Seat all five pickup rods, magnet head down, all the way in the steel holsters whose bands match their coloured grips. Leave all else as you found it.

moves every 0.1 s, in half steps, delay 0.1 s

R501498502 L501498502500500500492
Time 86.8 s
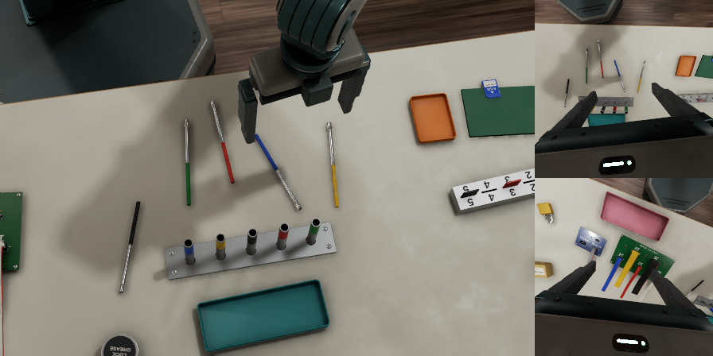C568 R373773349500600500594500535128e305716400 L521770381500600500594500534128e556713459

L492510511497498499500
L481530524494494497460
L468568537488490495460
L459606546485486492460
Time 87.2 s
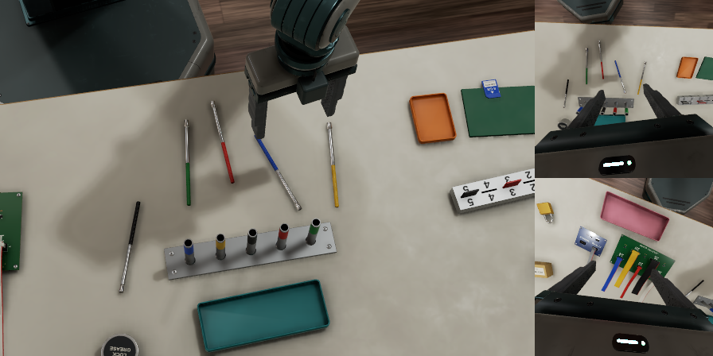C568 R373773349500600500594500535128e305716400 L518774384502600497593499537080e558714460

L460634548482482491460
L461642543480482492479
L468628535484484495500
L477604525487490498500
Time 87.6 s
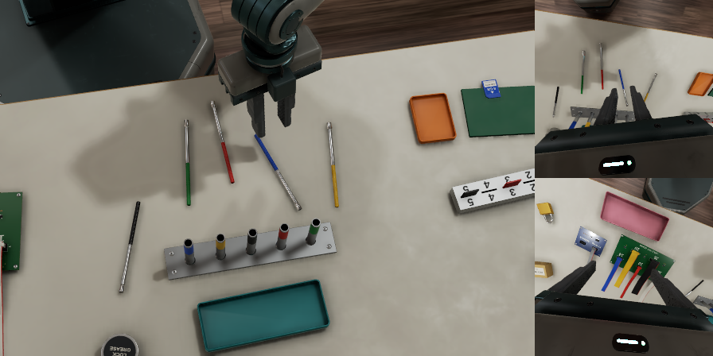C568 R373773349500600500594500535128e305716400 L512796390508599488589499546030e562725464

L486570516493494499500
hold
hold
L500502504
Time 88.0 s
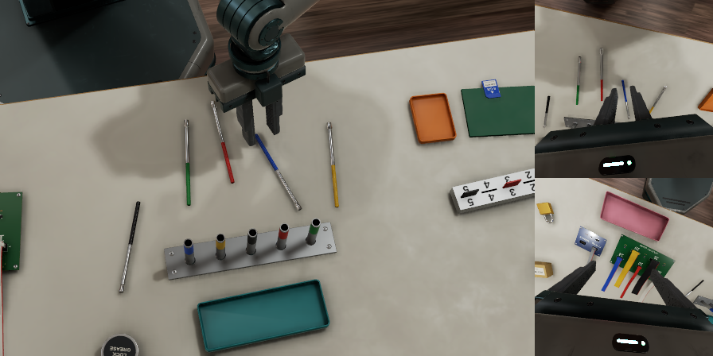C568 R373773349500600500594500535128e305716400 L510805392508598485588500548030e562731465

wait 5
L502496504
hold
hold
hold
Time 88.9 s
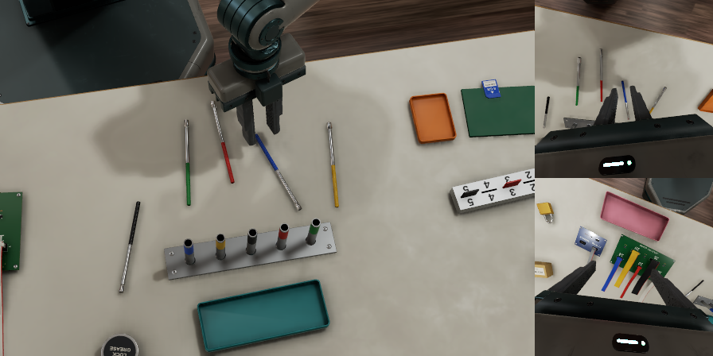C568 R373773349500600500594500535128e305716400 L510805393508598485588500548030e563731465

L499500503500500500497
L499512503
L499526503500500500496
L501534502
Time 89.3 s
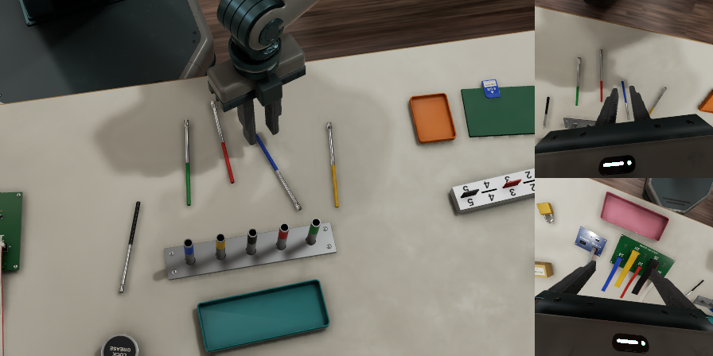C568 R373773349500600500594500535128e305716400 L510806393508599485588500548022e563731465

L502534504500500500497e495516496
L502526504e498510496
L501520502
R500498504 L501512502
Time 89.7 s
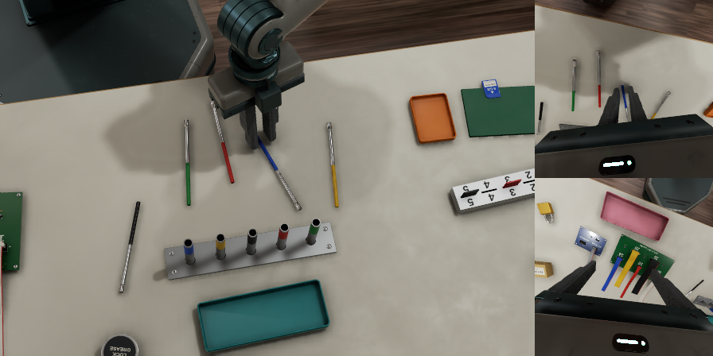C568 R373773349500600500594500535128e305716400 L510812393508599485588500548019e562734465

hold
hold
L499500503500500500481
hold
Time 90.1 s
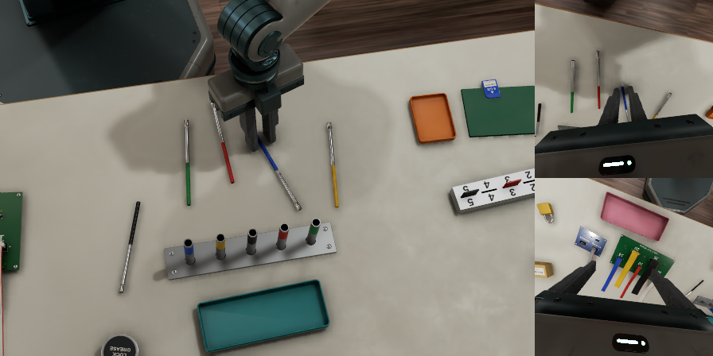C568 R373772349500600500594500535128e305716400 L510812393508599485588500548005e562734464

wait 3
L502498504
hold
hold
L501498502
L500494500
L497474495497496499500
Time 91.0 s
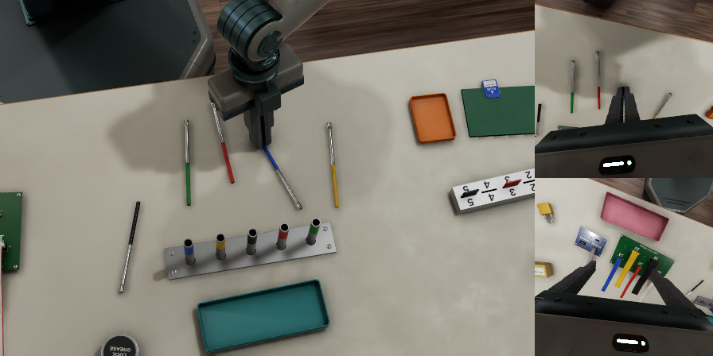C568 R373772349500600500594500535128e305716400 L510812393508599485588500548005e562734464

L494448488493486499500
L485424476483462498500
L480414465474438498500
L476416458463418499500
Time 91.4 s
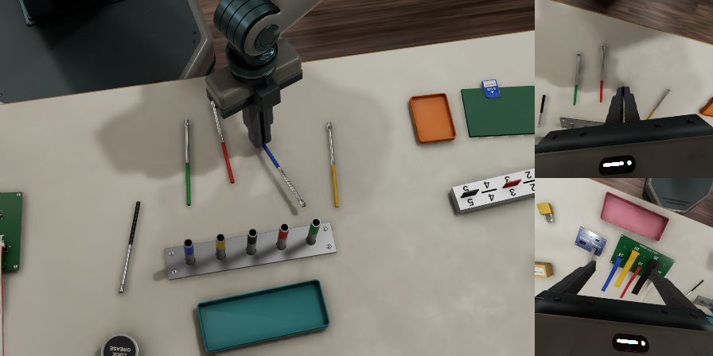C568 R373772349500600500594500535128e305716400 L509804390511598481581502558005e561729462

L477424456455408501500
L476430454451404505500
L474434455446406510500
L472434451444408513500
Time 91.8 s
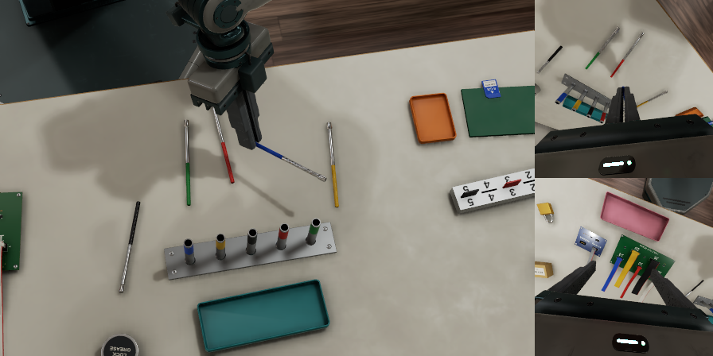C568 R373772349500600500594500535128e305716400 L505792383523592467543520588005e555727456

L472434451440410515500
L473436449438414519500
L472438447435416523500
L471438445431420527500e446506454
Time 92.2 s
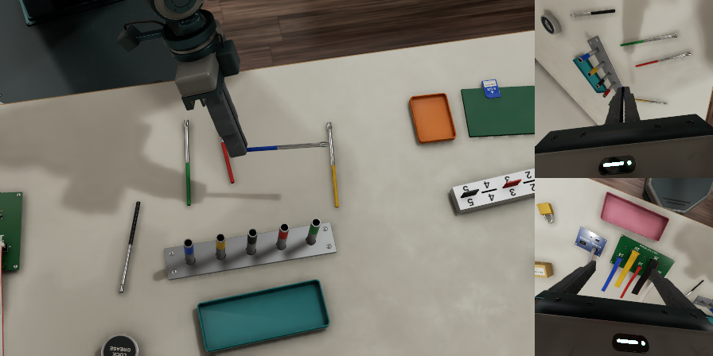C568 R373772349500600500594500535128e305716400 L500782374536581454495551586005e548728449

L471440445429424528500e442476454
L471438445425428530500e439438457
L470440448423430534500e433424458
L470444448418434538500e433426463
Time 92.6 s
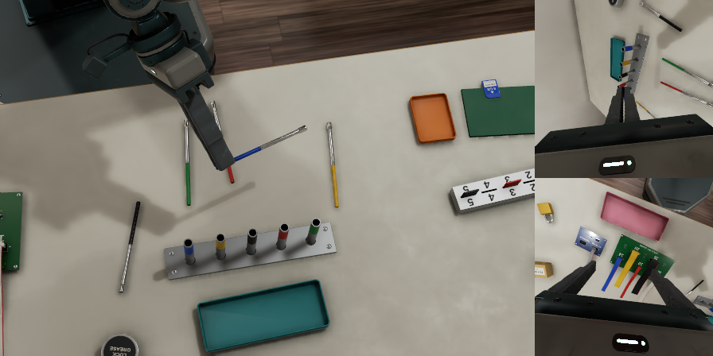C568 R373772349500600500594500535128e305716400 L496773365547567442454574549005e538721442

L473446449418438541500e427430464
L474450450415444544500e424430467
L475452452411448546500e418434468
L474456455408454548500e415436472
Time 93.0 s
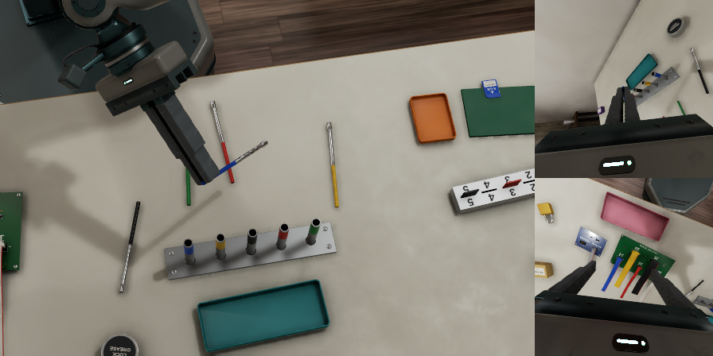C568 R373772349500600500594500535128e305716400 L491764356555549433429570493005e526709436

L476460458407458551500e411446472
L480464461409464550500e414462473
L481470465412470548500e424484474
L485480472426478541500e436498477
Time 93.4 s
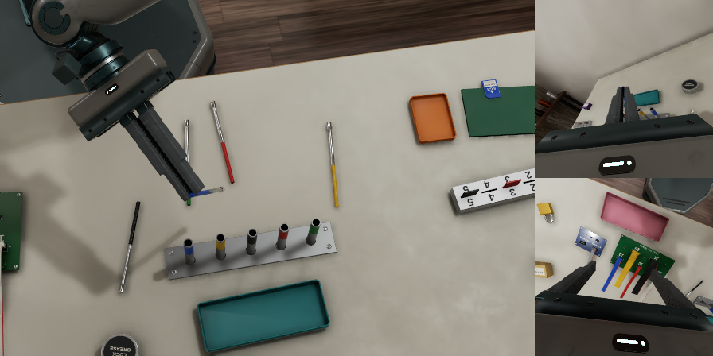C568 R373772349500600500594500535128e305716400 L487758348561529426421532447005e513702432

L489488479444486531500e448502482
L494494488467492519500e467502488
hold
hold
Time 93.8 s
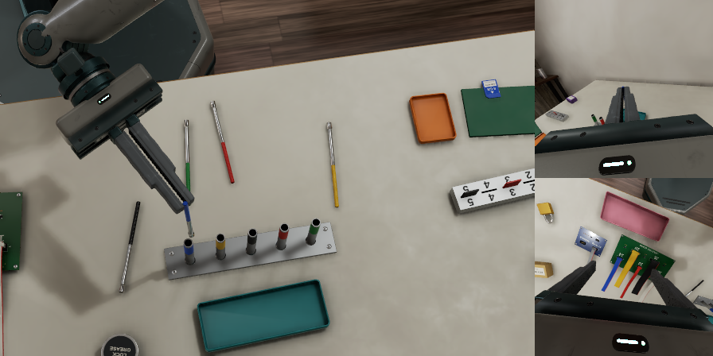C568 R373773349500600500594500535128e305716400 L485757345564517425424501436005e506701430

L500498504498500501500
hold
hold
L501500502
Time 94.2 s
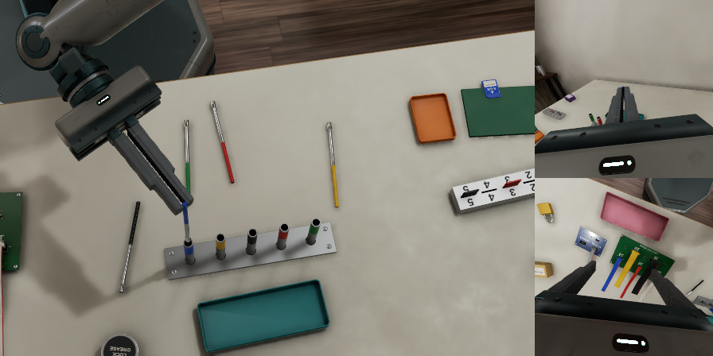C568 R373772349500600500594500535128e305716400 L485757345564517425424500435005e506701430

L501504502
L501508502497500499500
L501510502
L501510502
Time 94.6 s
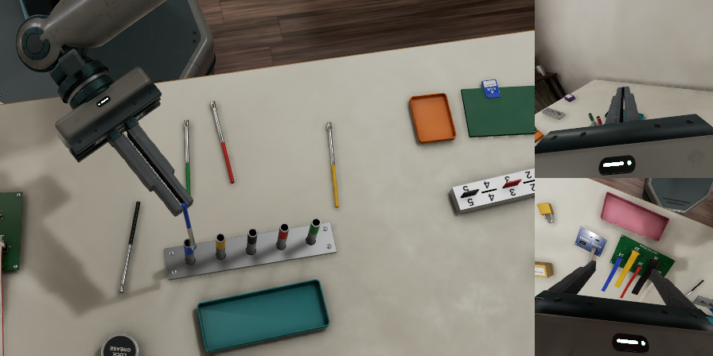C568 R373772349500600500594500535128e305716400 L485758344564516425424500435005e506703430

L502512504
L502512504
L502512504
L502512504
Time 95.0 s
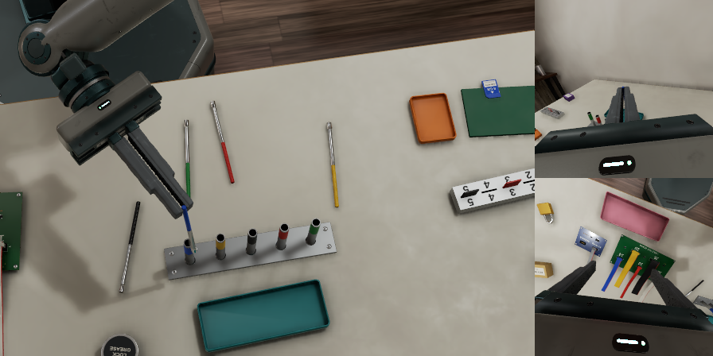C568 R373772349500600500594500535128e305716400 L485760344564516425424500435005e506704429

hold
hold
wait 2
L501490502
L501482502
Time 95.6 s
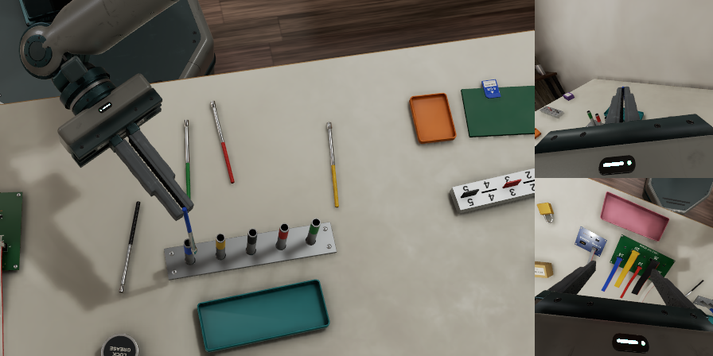C568 R373772349500600500594500535128e305716400 L485762344564516425424500435005e506705429

L500478504505500504500
L500484504508500507500
L500488504512500510500
L499494503513500511500
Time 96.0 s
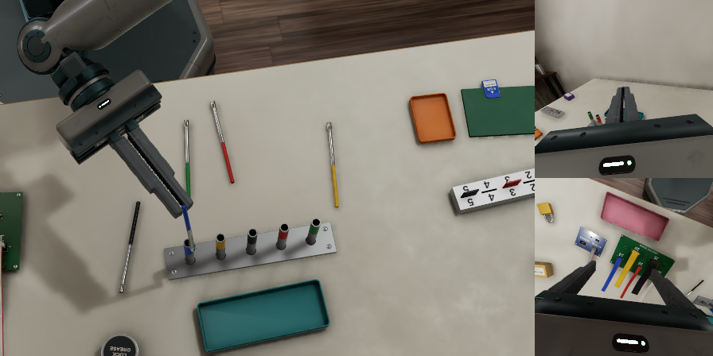C568 R373772349500600500594500535128e305716400 L485759345563519425424500435005e507703430

L499494503510500511500
L502496504506500508500
L502496504
hold
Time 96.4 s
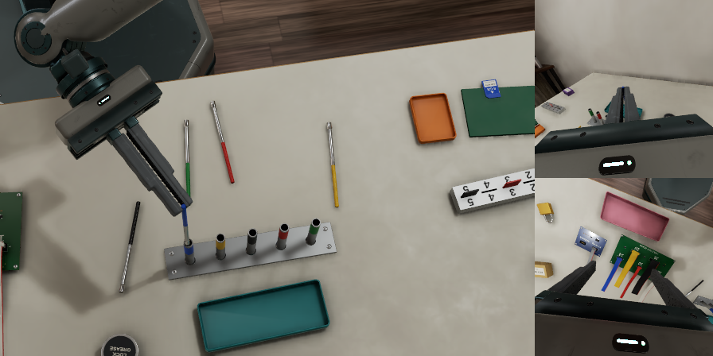C568 R373772349500600500594500535128e305716400 L485759345562526426424499435005e509701431

hold
hold
L502500504
L502502504
L502506504
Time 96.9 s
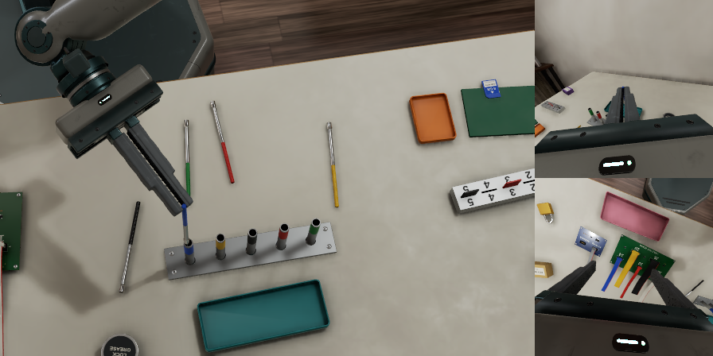C568 R373772349500600500594500535128e305716400 L485759345562527426424499435005e509701431

L502506504
L500506504
L500508504
L499508503
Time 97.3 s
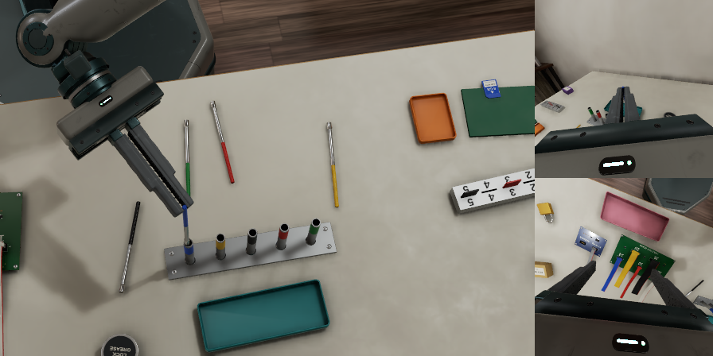C568 R373772349500600500594500535128e305716400 L485760345562527426424499435005e509702431

L501510502
L501498502
hold
hold
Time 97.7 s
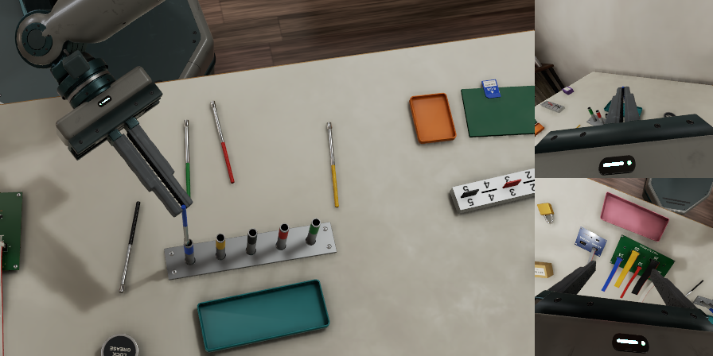C568 R373772349500600500594500535128e305716400 L484760345562526426424499435005e509703431

L502498504
hold
hold
hold
L501494502
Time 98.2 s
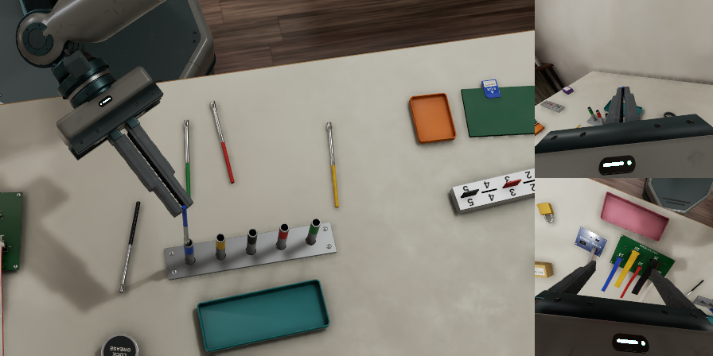C568 R373772349500600500594500535128e305716400 L485760345562527426424499435005e509702431

L501492502
L503492501
L504494503499500498500
L504500503
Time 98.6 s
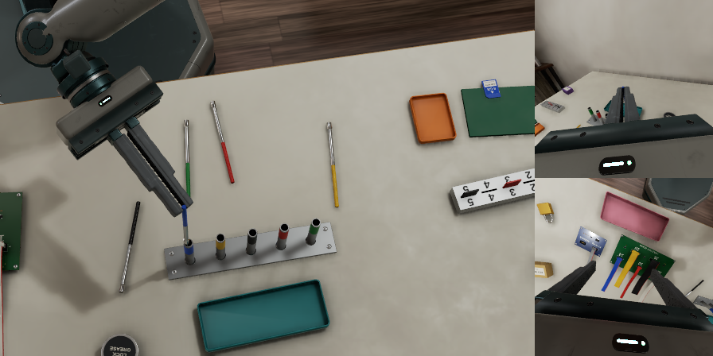C568 R373772349500600500594500535128e305716400 L485759345562527426424499435005e509702431

L502502504
L502506504
L502508504
L502510504
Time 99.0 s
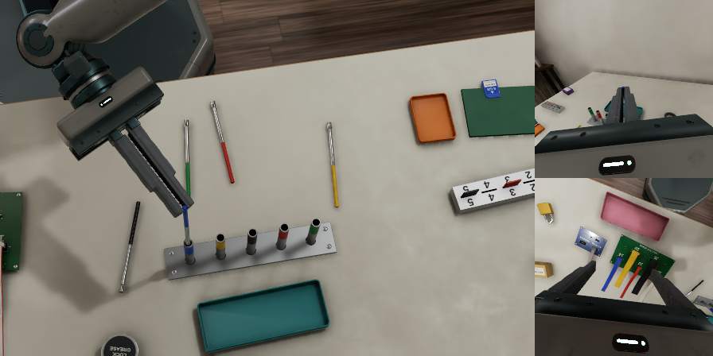C568 R373772349500600500594500535128e305716400 L485760345562526426424500435005e509703431

L501508502
hold
hold
L500500504
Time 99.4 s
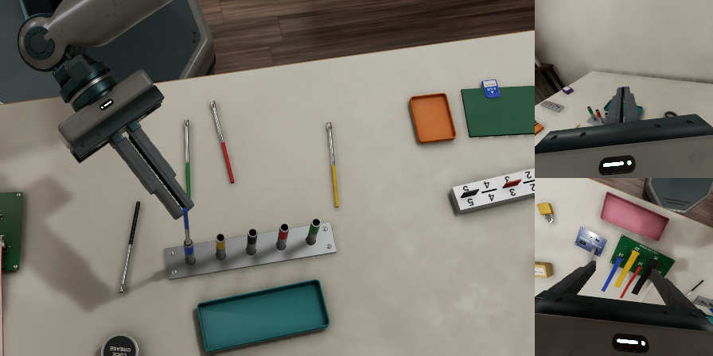C568 R373772349500600500594500535128e305716400 L485762344562526426424500435005e509704430

hold
hold
L502508504
L501520502
L501538502
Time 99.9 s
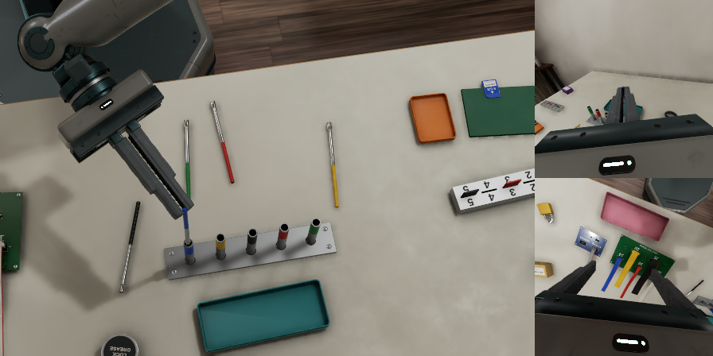C568 R373772349500600500594500535128e305716400 L485762345562526426424500435005e509705430

L501552502
L502564504
L502566504e489548488
L502560504e490544489
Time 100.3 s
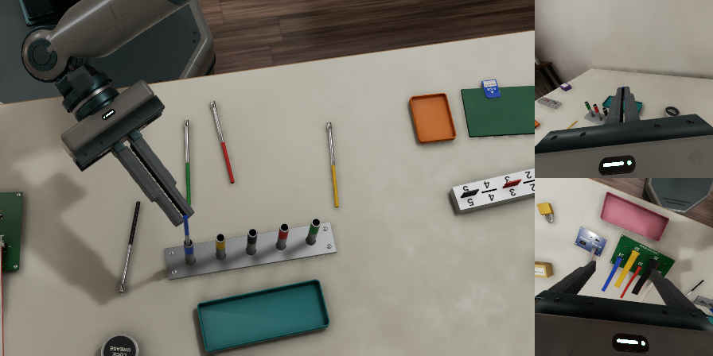C568 R373772349500600500594500535128e305716400 L485771345562526426424500435005e508712428

L502548504e488536490
L500534504
L500522504
L499512503
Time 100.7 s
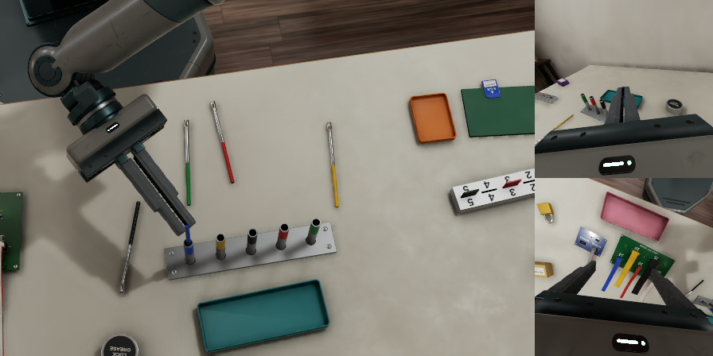C568 R373772349500600500594500535128e305715400 L485779345562526426424500435005e507716427

L501506502
hold
hold
hold
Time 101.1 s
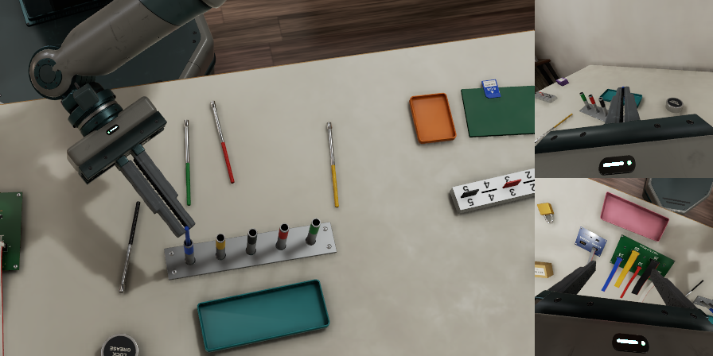C568 R373772349500600500594500535128e305715400 L485780345562525426424500435005e506717427

L501502502501500502517
L502500504
hold
hold
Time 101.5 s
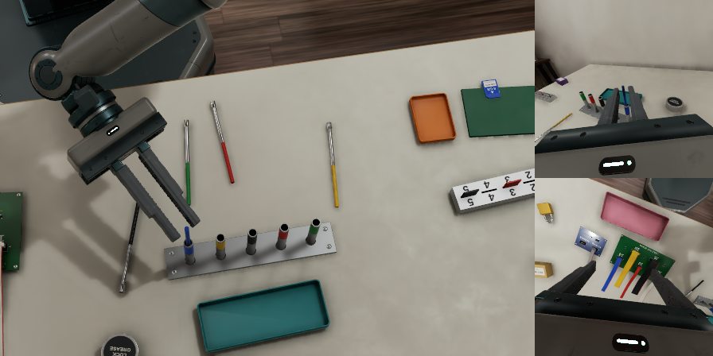C568 R373773349500600500594500535128e305716400 L485781345562526426424500435022e507717427

hold
hold
L501498502
hold
hold
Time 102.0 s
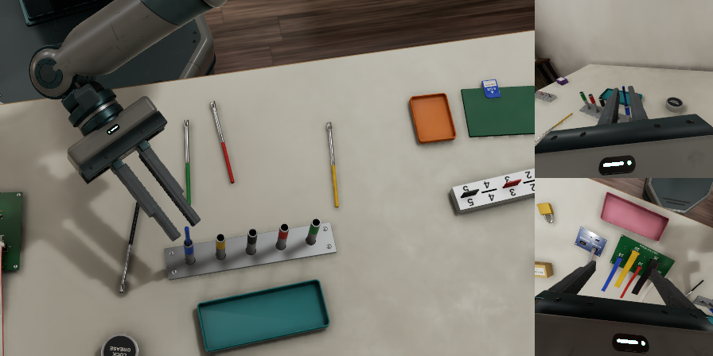C568 R373772349500600500594500535128e305715400 L485780345562526426424499435022e507717427

hold
L491488514509504495500
L481480524520508487500
L475480529544518472500
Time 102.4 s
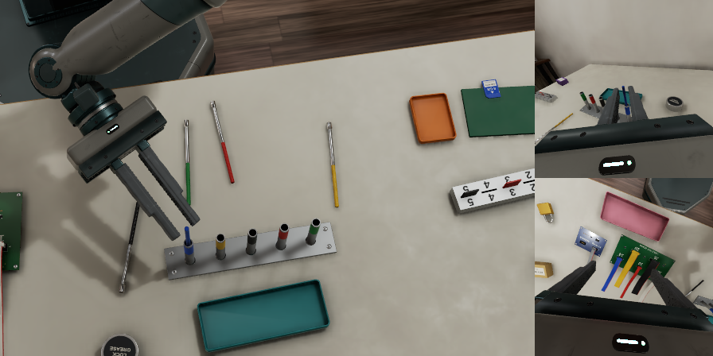C568 R373773349500600500594500535128e305715400 L484779346562528426423504437022e507715427

L473488530566530459500
L476498528581540448500e482418514
L479502525587546446503e481416516
L481508524587552446500e482422518
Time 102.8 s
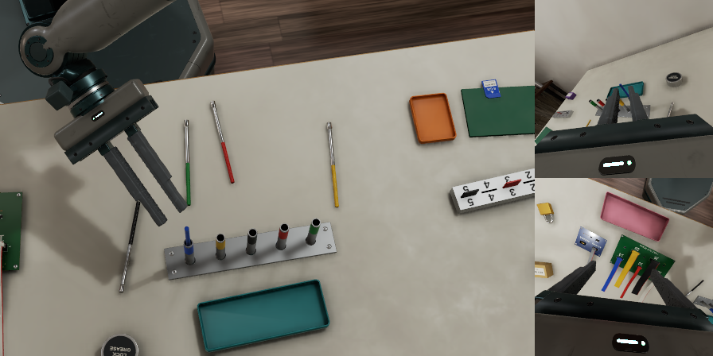C568 R373773349500600500594500535128e305716400 L479778350557541429419546462025e504702429

L482510521585556447500
L482514521583562448500
L482514521580566449500
L480516522579570452500
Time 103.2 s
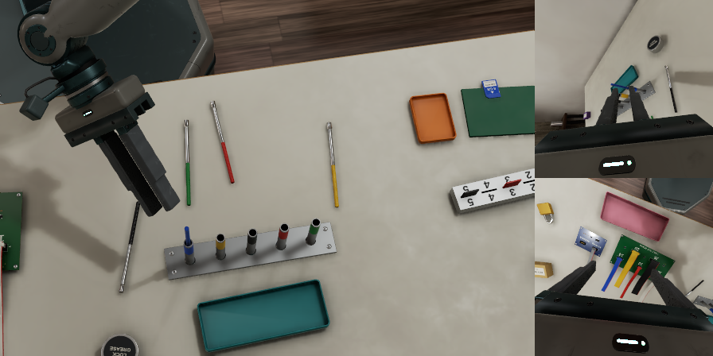C568 R373772349500600500594500535128e305716400 L476781353549557434435574517025e502691432

L480518522575574454503
L482520521573578458500
L482524521569582459500e505474513
L482524518566586461500
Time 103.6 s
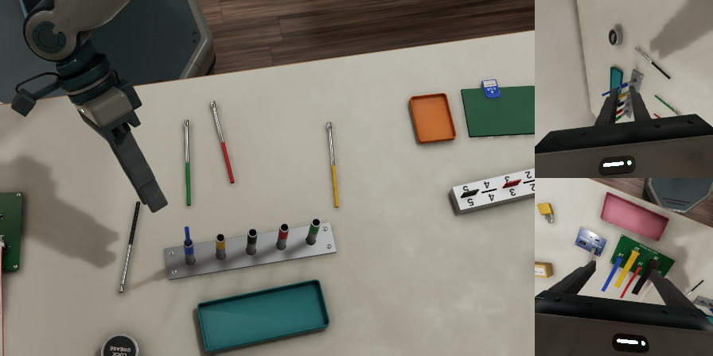C568 R373772349500600500594500535128e305716400 L473784356539572443473569567028e503685435

L482524518563590465500
L482526518559592467500
L484526517557596470503
L484528517553598472500
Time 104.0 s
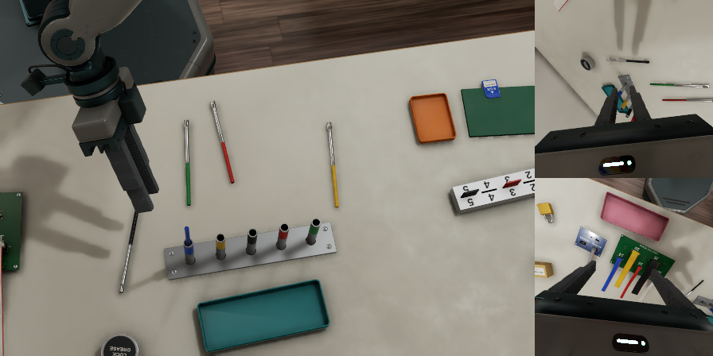C568 R373772349500600500594500535128e305716400 L470789359528584453525541587031e505684437

L484528517550602474500
L483530515547604478500
L486532516544606481500e552566491
L487532514540608486500e554576490
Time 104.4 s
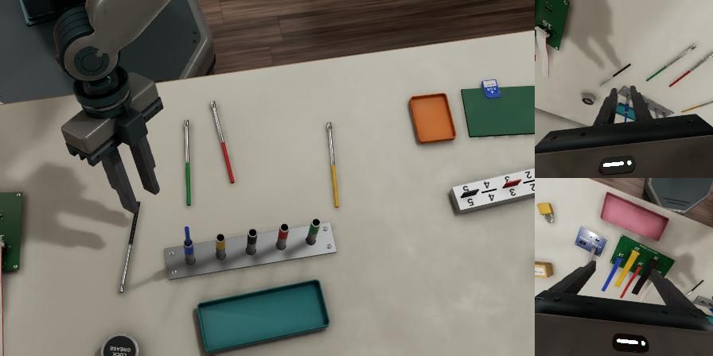C568 R373772349500600500594500535128e305716400 L467794361516592465575512565031e511689436

L491534514535608489500
L490536512530606493500
L490538512525598496500
L492540511520578499500
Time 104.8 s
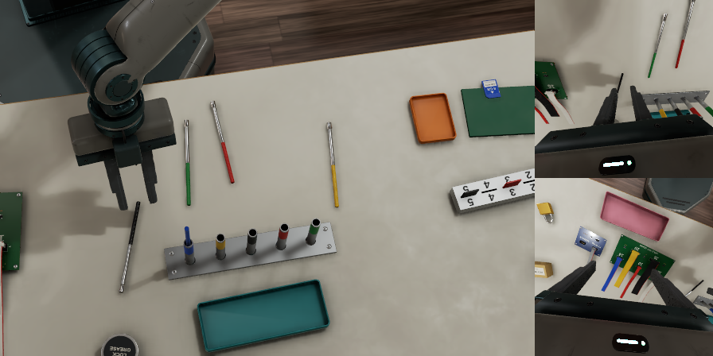C568 R373772349500600500594500535128e305716400 L465800363503597477599500513031e518701435

L493538508512556501500
L497526506506532499500
hold
hold
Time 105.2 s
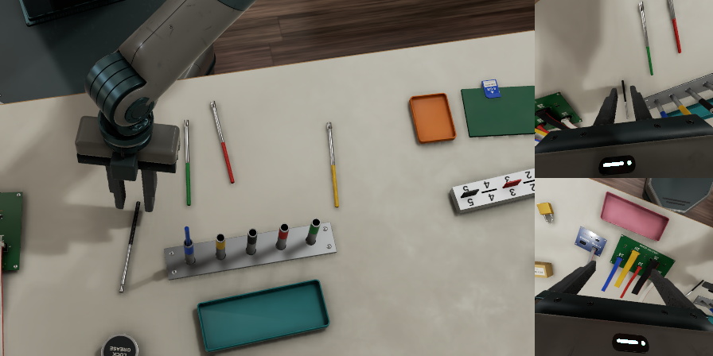C568 R373772349500600500594500535128e305716400 L464805363498598483599500488031e520707434

L502500504
hold
hold
L501498502
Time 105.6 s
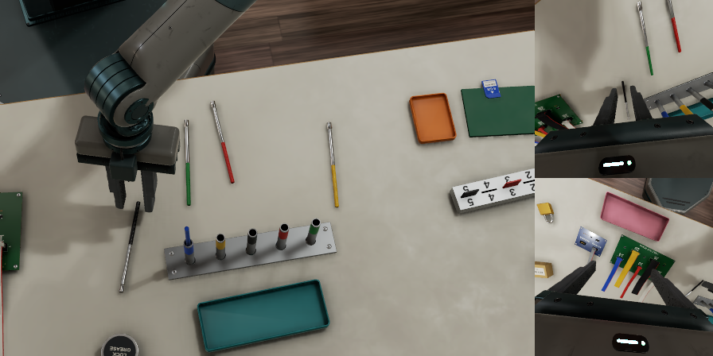C568 R373772349500600500594500535128e305716400 L465805363498598483599500488031e520707434

L501500502500500500496
L501512502
L501524502500500500496
L502534504
L502534504499500503497
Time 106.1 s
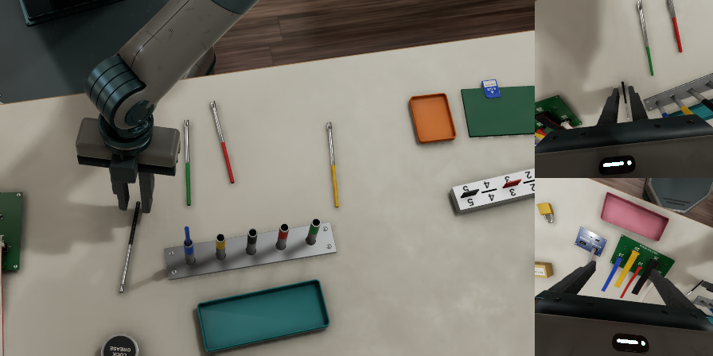C568 R373772349500600500594500535128e305716400 L465808363498598483599500488022e520709433

L500528504
L501518502
L501508502500500500500
L501504502
